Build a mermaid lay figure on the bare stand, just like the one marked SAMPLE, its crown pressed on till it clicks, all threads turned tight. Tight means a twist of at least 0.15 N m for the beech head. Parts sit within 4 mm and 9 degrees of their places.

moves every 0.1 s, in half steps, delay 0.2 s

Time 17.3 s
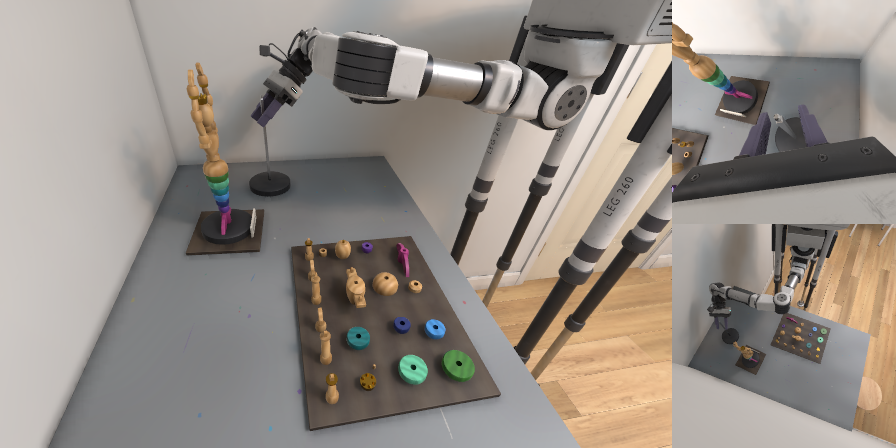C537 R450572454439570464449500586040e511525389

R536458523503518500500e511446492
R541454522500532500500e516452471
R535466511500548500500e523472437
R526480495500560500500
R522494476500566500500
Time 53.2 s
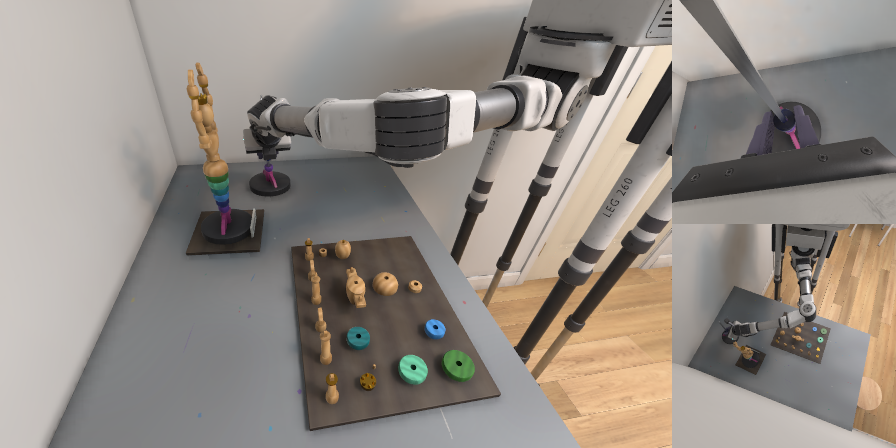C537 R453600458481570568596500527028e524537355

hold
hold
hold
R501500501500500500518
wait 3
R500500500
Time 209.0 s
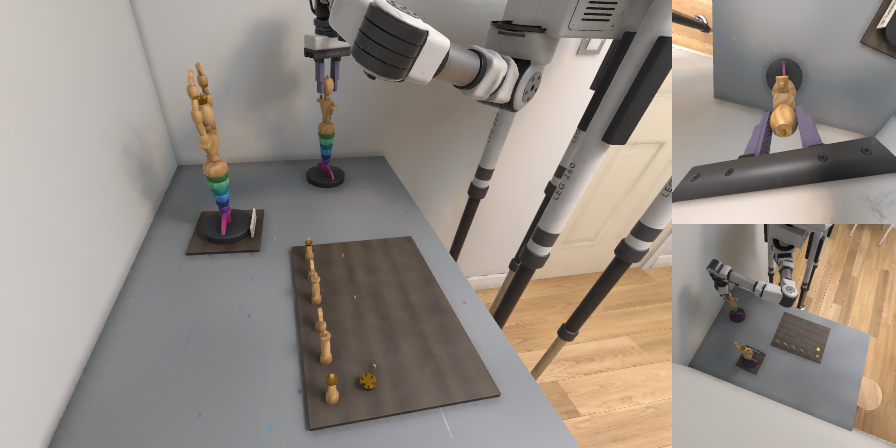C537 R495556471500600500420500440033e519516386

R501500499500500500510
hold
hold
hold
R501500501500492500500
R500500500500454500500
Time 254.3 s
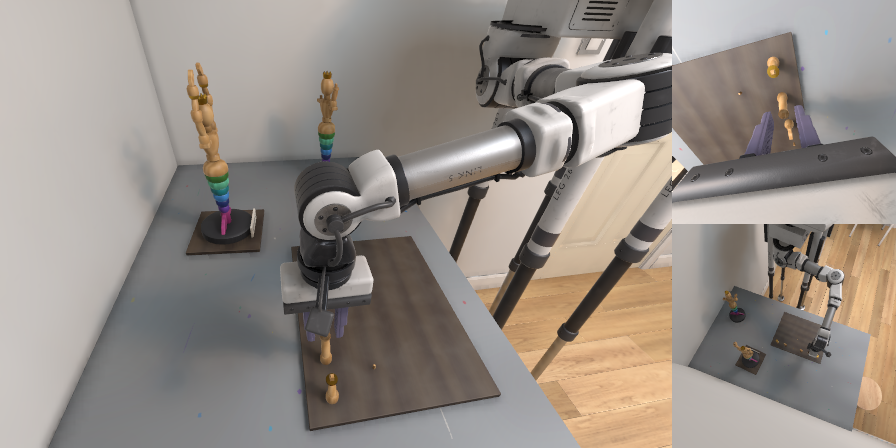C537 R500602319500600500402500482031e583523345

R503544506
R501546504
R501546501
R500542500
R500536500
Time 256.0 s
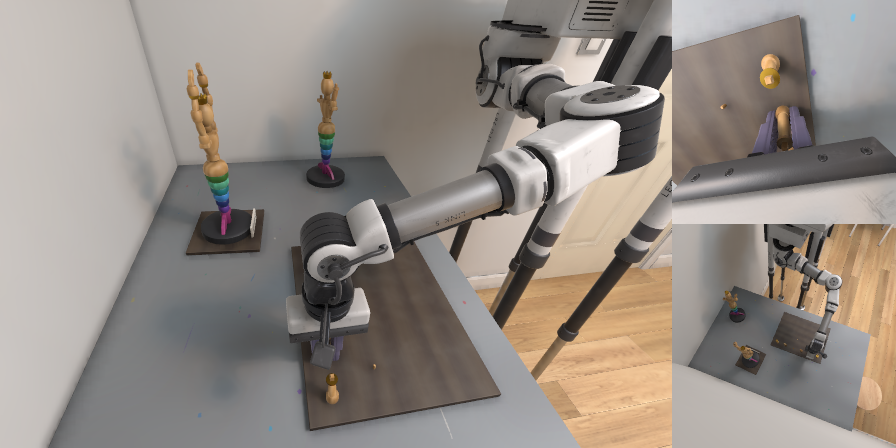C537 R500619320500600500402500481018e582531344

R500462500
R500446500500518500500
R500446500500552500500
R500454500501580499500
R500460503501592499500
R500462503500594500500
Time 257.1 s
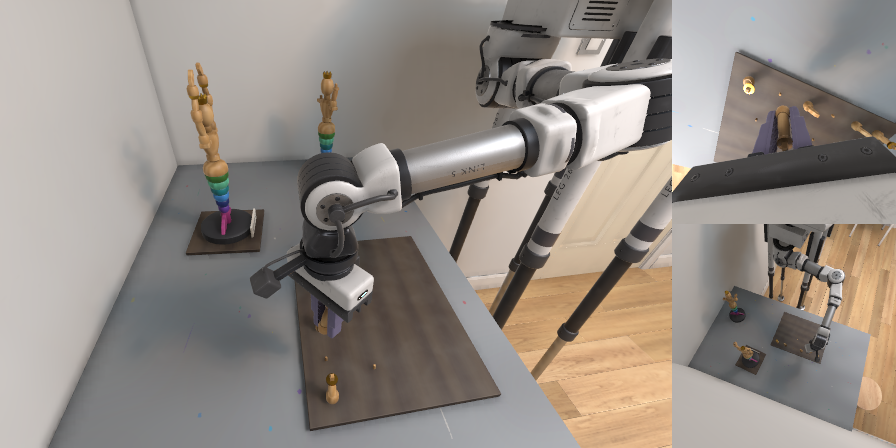C537 R500598321501600500440501580018e585524344

R491470522500596500500
R488472531500596500500
R482472542500596500500
R478470552500594500500
R470466567500594500500
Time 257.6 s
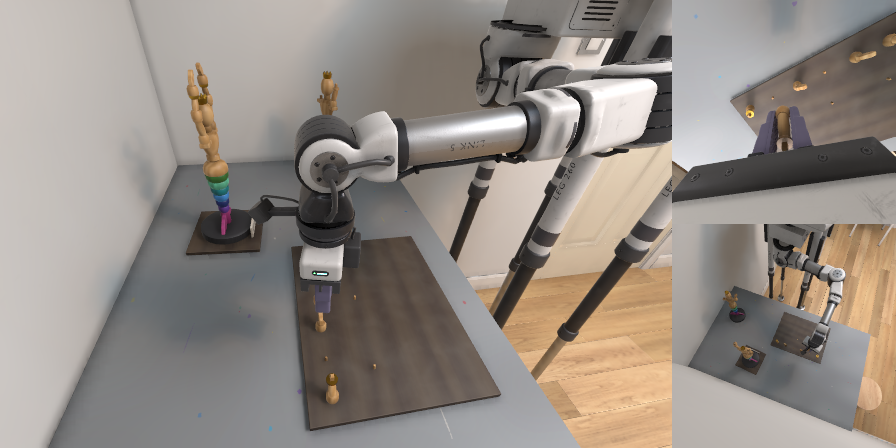C537 R498591328500600500524500597018e585523344

R464466581500596500500
R464464595500596500500
R462460605501596499500
R465458614501596499500
R468460622500596500500
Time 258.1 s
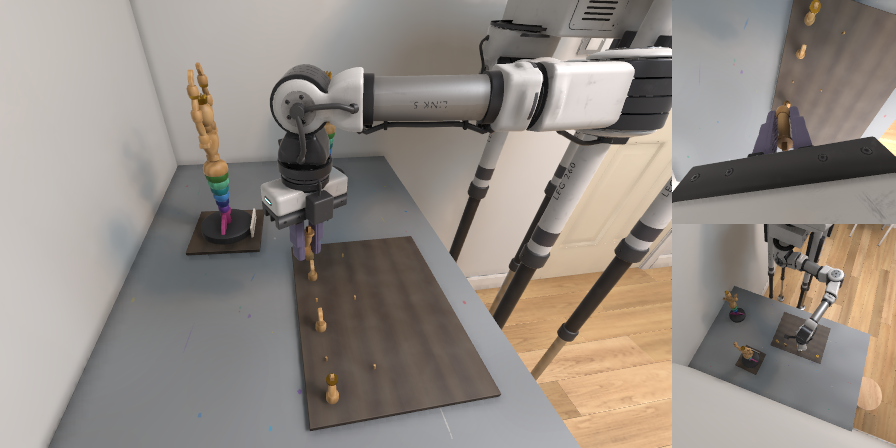C537 R490582348500600500590500544018e578520346

R473460628500594500500
R476460631501594501500
R480462633503594500500
R483466635501594499500
R489468636500592500500
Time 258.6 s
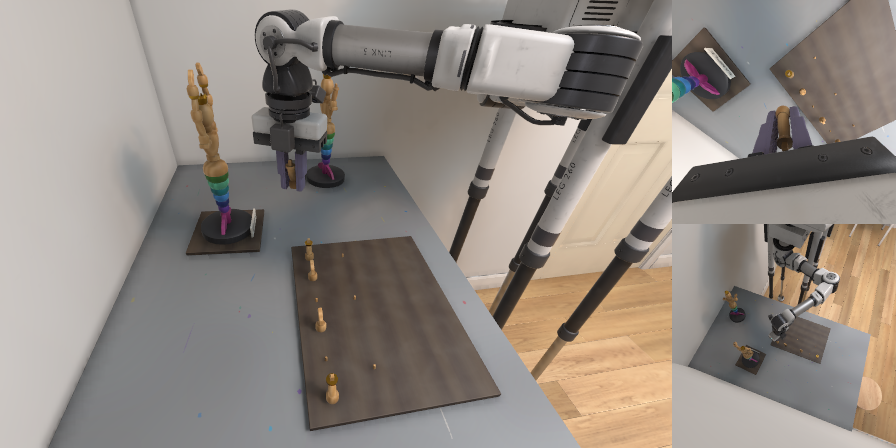C537 R483572378500600499595500468018e567517349

R493468637500592500500
R499470637500592500500
R501472637500592500500
R504476637503590500500
R507478637503590500500
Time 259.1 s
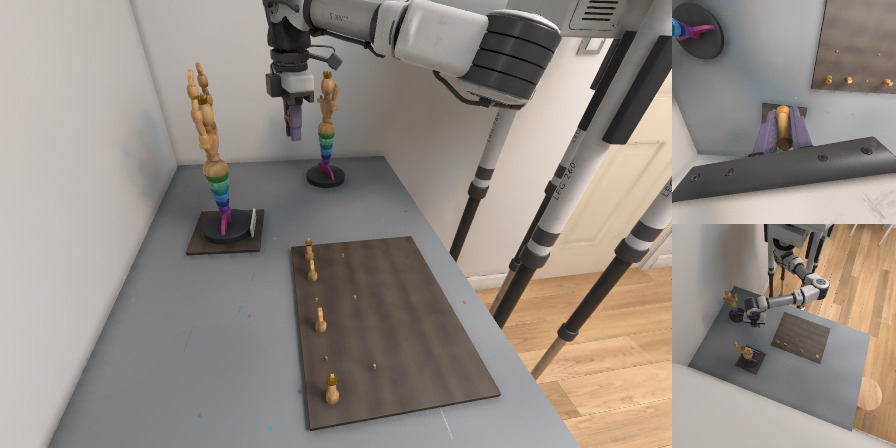C537 R480563417500600499530499404018e544515360

R510480637500590500500
R513480637500588500500
R514482636501586501500
R517484630503584500500
R517488614500572500500
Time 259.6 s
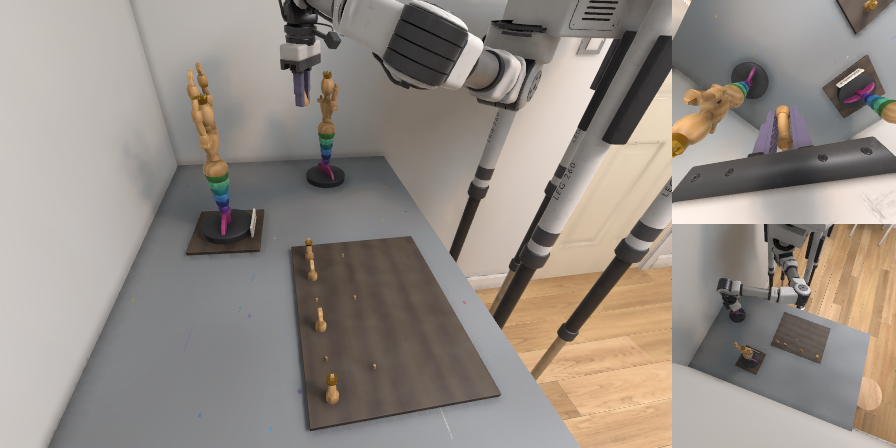C537 R482557454501600500450500413018e523515380

R514490587500554500500
R509494555501536501500
R505496531503520500500
R503500514501510499500
hold
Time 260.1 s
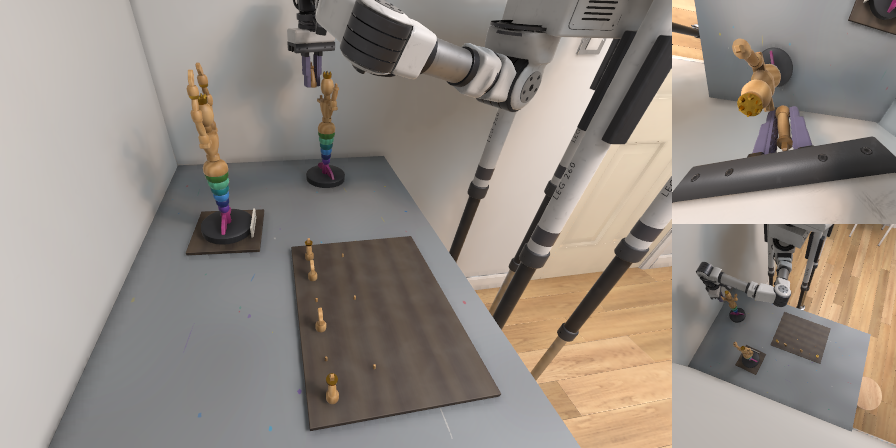C537 R485554476500600500414500448018e514515394

hold
hold
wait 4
R513502505500500503500
R525506509
R525510509
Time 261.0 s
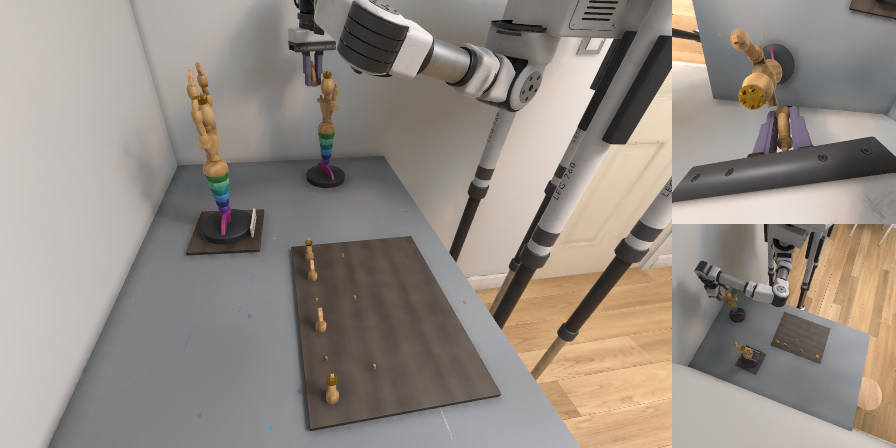C537 R485554478501600500412501452018e513515395

R517516506
R508524503
R504530502
R500530500
R500528500
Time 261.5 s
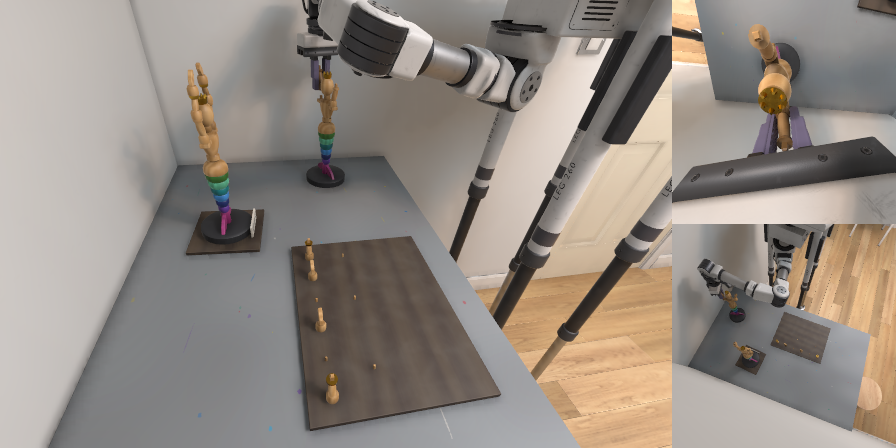C537 R490558480500600500412500452018e513516395

R500518500
hold
hold
R500502500500500500513
hold
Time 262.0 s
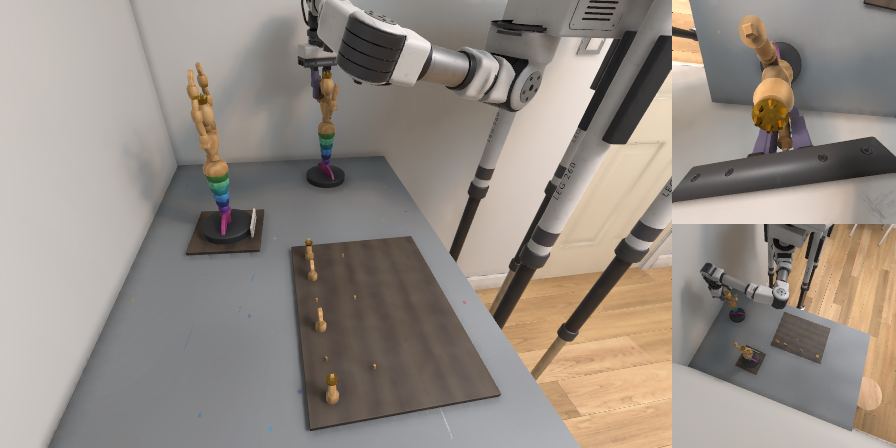C537 R490563480500600500412500452018e513519394

hold
hold
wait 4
R500478500
R500452500500498500500
R499430499500490500500
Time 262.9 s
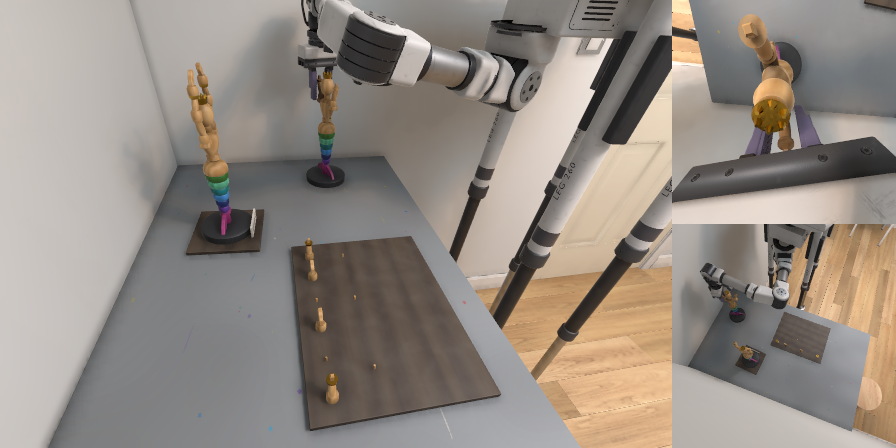C537 R490563480500600500412500452031e513519394

R496424496500476500500
R485440484500456500500
R471462467500440500500
R456486445500432500500
R448504428500432500500
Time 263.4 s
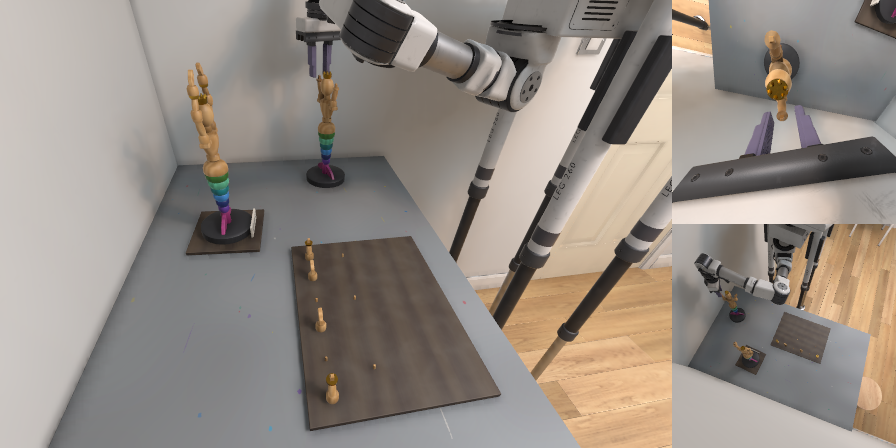C537 R489548479499600500422500437031e515511395

R445522414500434500500e531498451
R450534407500436500500e534506446
R460542403500438500500e535512444
R468548403500438500500e538516444
R478552402500440500500e542516443
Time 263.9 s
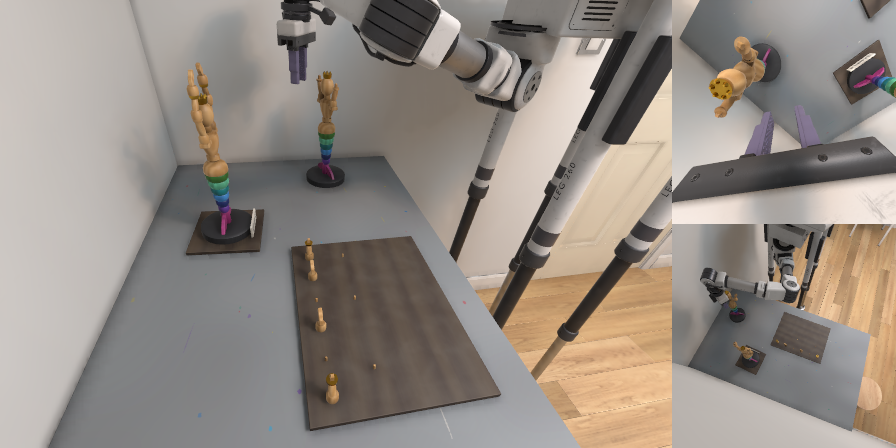C537 R475551457499600500478500402031e524510381

R488556401500440500500
R499558404500438500500
R509560405500436500500
R516560407500434500500
R522562407500434500500
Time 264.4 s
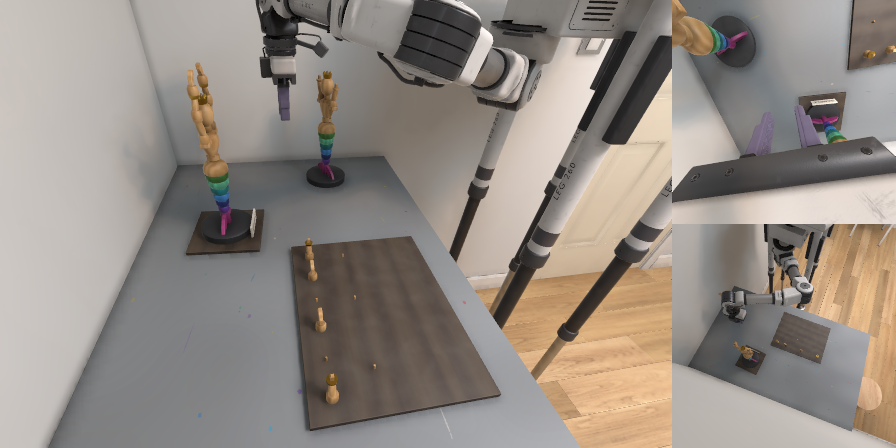C537 R472565431500600500534500406031e536515366

R527562410500434500500
R532562412500434500500
R534564414500432500500
R536564416500432500500
R537566417500432500500
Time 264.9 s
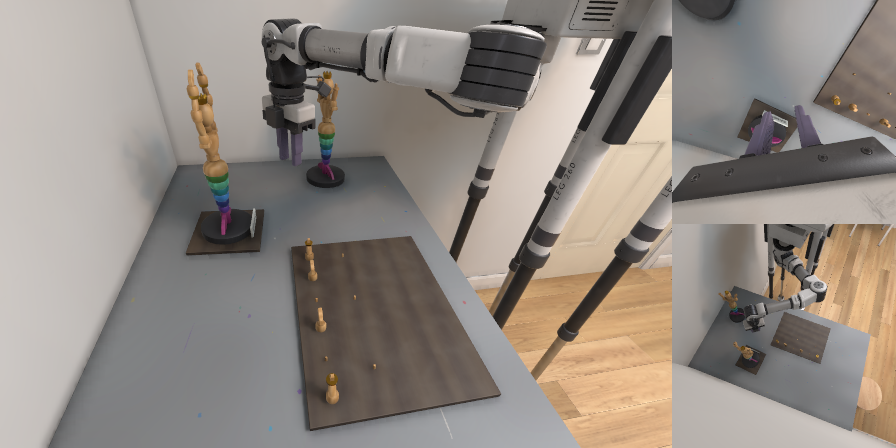C537 R479582407499600500582500443031e553520354

R537566417501432499500
R533566421501434499500
R527560427500440500500
R518546447500456500500
R509528466500474500500
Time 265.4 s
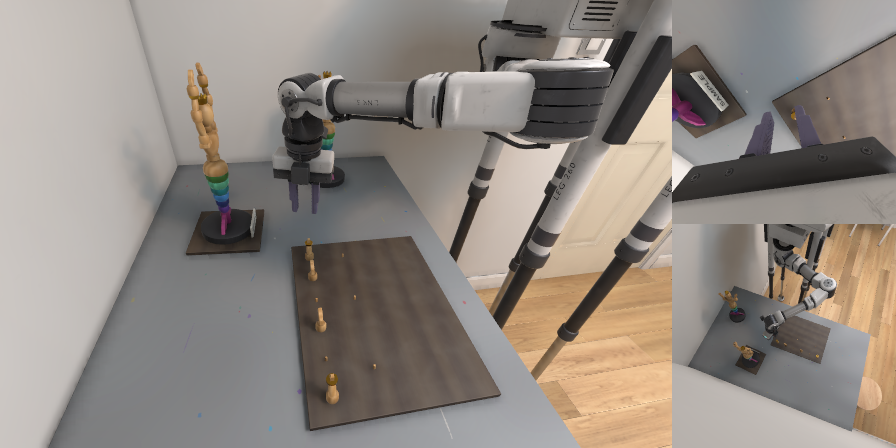C537 R488599385500600500600500501031e569526347

R505512485499488501500
hold
R500500500500500500500
hold
hold
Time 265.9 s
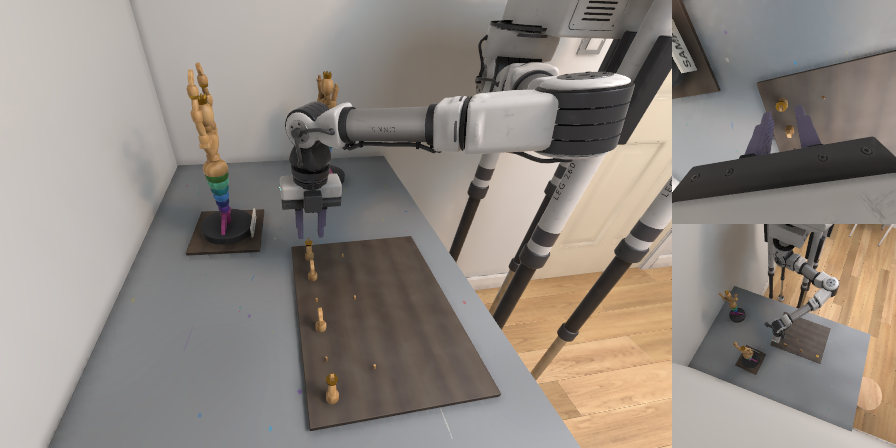C537 R490605379499600500598501519031e572528346

hold
hold
R497520497500496500500
R494540494500492500500
R494550494500492500500
R497550497
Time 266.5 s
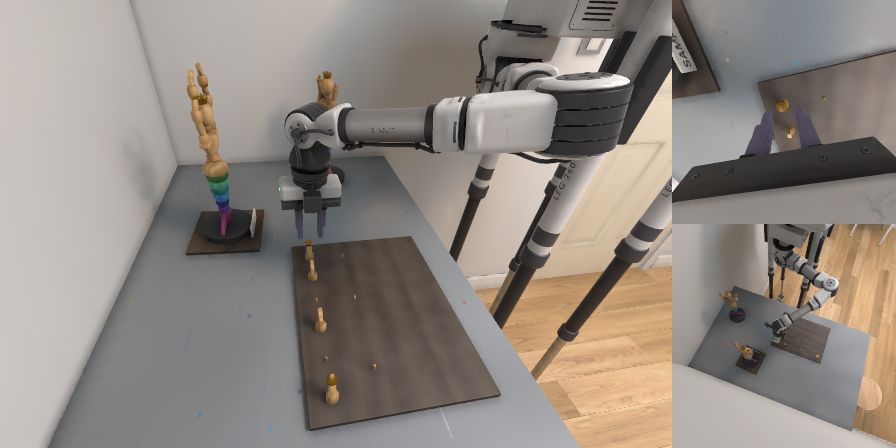C537 R490607379500600500598500520031e571530346

R500544500
R500534500
R499518499
R500506500
R500500500
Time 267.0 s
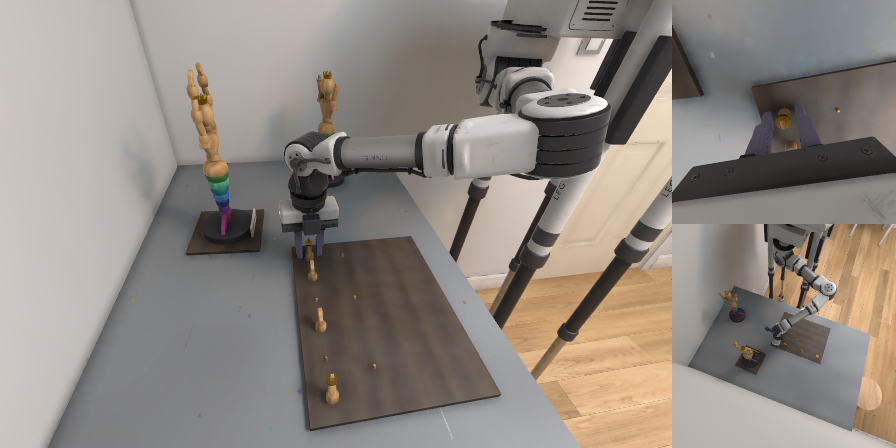C537 R489618378500600500597500523031e569535346

hold
R500500500500500500479
R500500500
hold
hold
hold
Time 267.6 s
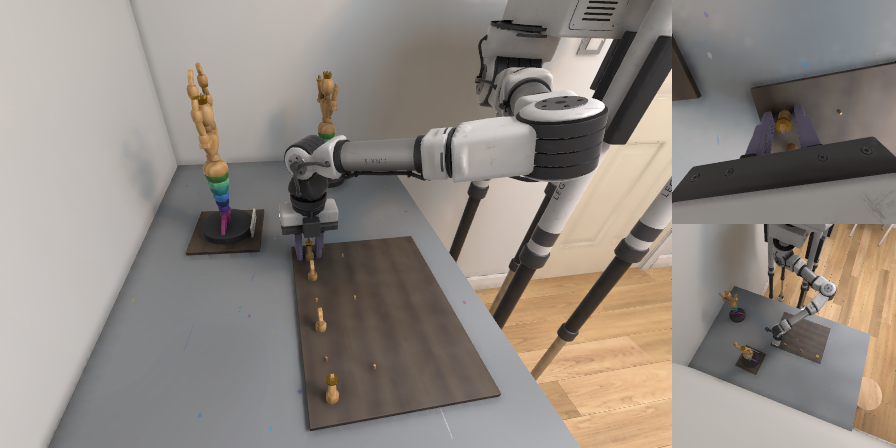C537 R489619378499600500597501523018e569535346

hold
R500496500
R500478500
R500458500500502500500
R498448510500516500500
R495446524500534500500
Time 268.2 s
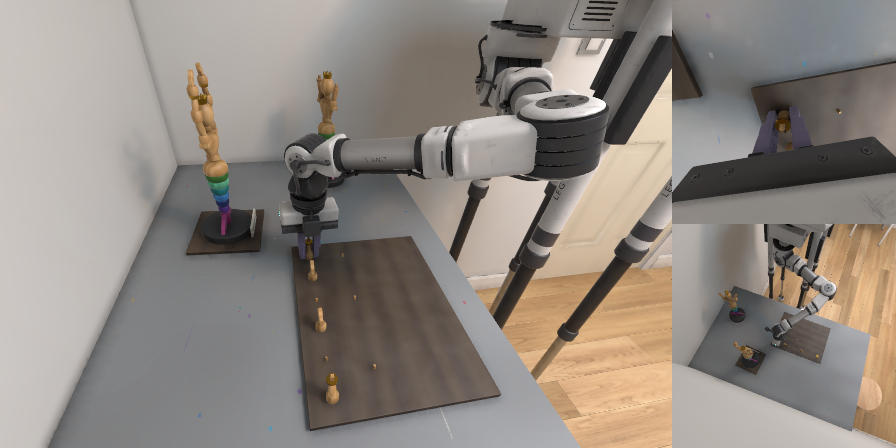C537 R489615378499600500597501523018e570533346

R492442544500550500500
R490436559500562500500
R487432570499568499500
R484430576499568499500
R484430579500566500500
